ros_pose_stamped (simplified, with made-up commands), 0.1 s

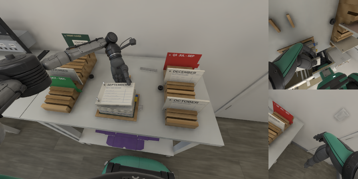R 404 -404 258, 1 1 -100, 100 0 1, 96, tips 15 -12 123, 21 106 124, 4 106 125, -13 107 122, -28 104 102. L 429 80 105, -89 -45 6, 2 9 100, 4, tips 14 -36 125, 24 -54 126, 6 -55 125, -10 -43 56, -22 -42 51. Base. Head 8 45. Camera 143 11 464, 59 10 -80, 14 -99 -2
right_pose: {position: {x: 0.4039, y: -0.4039, z: 0.2579}, orientation: {x: -0.705, y: -0.709, z: -0.008, w: 0.001}}
right_gripper: {position: 0.0960}
right_thumb: {thumb_x: 0.0150, thumb_y: -0.0120, thumb_z: 0.1231}
right_index: {index_x: 0.0211, index_y: 0.1056, index_z: 0.1242}
right_middle: {middle_x: 0.0040, middle_y: 0.1063, middle_z: 0.1253}
right_ring: {ring_x: -0.0125, ring_y: 0.1067, ring_z: 0.1216}
right_little: {little_x: -0.0281, little_y: 0.1044, little_z: 0.1022}
left_pose: {position: {x: 0.4289, y: 0.0802, z: 0.1047}, orientation: {x: 0.570, y: -0.378, z: -0.358, w: 0.636}}
left_gripper: {position: 0.0038}
left_thumb: {thumb_x: 0.0144, thumb_y: -0.0356, thumb_z: 0.1247}
left_index: {index_x: 0.0237, index_y: -0.0537, index_z: 0.1256}
left_middle: {middle_x: 0.0062, middle_y: -0.0549, middle_z: 0.1253}
left_ring: {ring_x: -0.0101, ring_y: -0.0431, ring_z: 0.0558}
left_little: {little_x: -0.0221, little_y: -0.0422, little_z: 0.0507}
base: {forward: 0.0000, left: 0.0000, turn_left: 0.000}
head: {pan: 0.139, tilt: 0.785}

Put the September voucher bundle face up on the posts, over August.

right_pose: {position: {x: 0.4040, y: -0.4039, z: 0.2579}, orientation: {x: -0.705, y: -0.709, z: -0.008, w: 0.001}}
right_thumb: {thumb_x: 0.0149, thumb_y: -0.0120, thumb_z: 0.1231}
left_pose: {position: {x: 0.4312, y: 0.0794, z: 0.1053}, orientation: {x: 0.569, y: -0.382, z: -0.354, w: 0.636}}
left_gripper: {position: 0.0061}
left_thumb: {thumb_x: 0.0143, thumb_y: -0.0346, thumb_z: 0.1247}
left_index: {index_x: 0.0237, index_y: -0.0558, index_z: 0.1256}
left_middle: {middle_x: 0.0062, middle_y: -0.0569, middle_z: 0.1253}
left_ring: {ring_x: -0.0103, ring_y: -0.0434, ring_z: 0.0557}
left_little: {little_x: -0.0217, little_y: -0.0422, little_z: 0.0507}
base: {forward: 0.0002, left: 0.0002, turn_left: 0.000}
head: {pan: 0.140, tilt: 0.784}
